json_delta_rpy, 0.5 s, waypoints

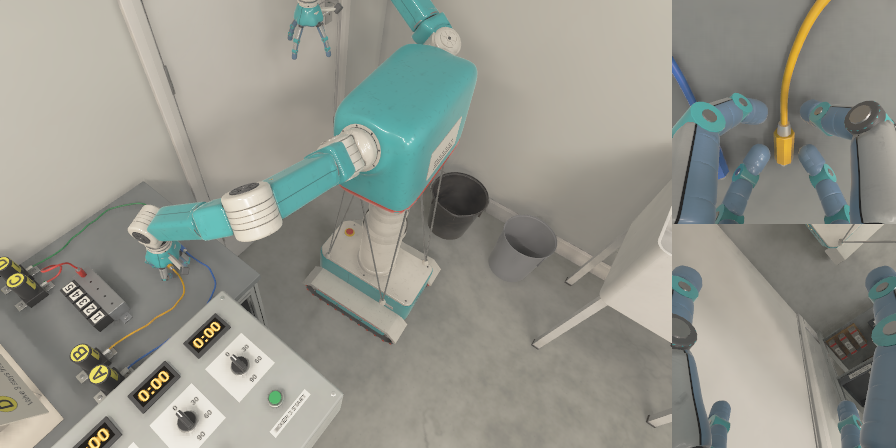R 392 -53 274, 0 0 -100, 0 100 0, 126, tips 0 -73 123, 72 0 123, 0 72 123, -72 0 123. L 318 669 17, 12 -1 -99, -61 79 -8, 35, tips 0 24 123, 24 0 123, 0 -24 123, -24 0 123. Base. Camera -315 883 982, 30 -49 -82, -82 -56 4

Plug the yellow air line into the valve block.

{"right": {"position": {"x": -0.2, "y": 0.0, "z": 0.0}}, "left": {"position": {"x": 0.5, "y": 0.4, "z": -2.3}, "rotation": {"roll": 0.0, "pitch": 0.0, "yaw": -0.4}, "index": {"index_x": 0.1, "index_y": 0.0, "index_z": 0.0}, "middle": {"middle_x": 0.0, "middle_y": -0.1, "middle_z": 0.0}, "ring": {"ring_x": -0.1, "ring_y": 0.0, "ring_z": 0.0}}}
